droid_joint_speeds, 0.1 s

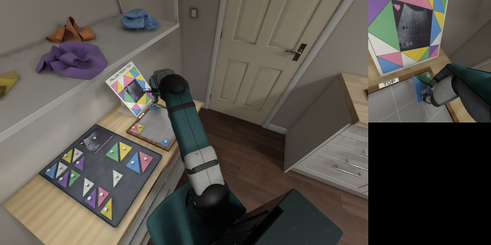R joints 13 53 71 34 21, 723 -121 83, -17 26 -95, 83 -48 -28, 2, tips 15 34 125, 16 59 126, 7 44 71. Torso joints 641. Base. Camera 4 129 769, 54 -37 -76, -56 -83 0

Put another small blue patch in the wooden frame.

[0.01, 0.23, -0.11, -0.19, -0.12, 1.00, 0.000, 0.000, 0.000, 0.000, 0.000, 0.000, 0.000, 0.000, 0.000, 0.001, 0.000, 0.000, 0.00]
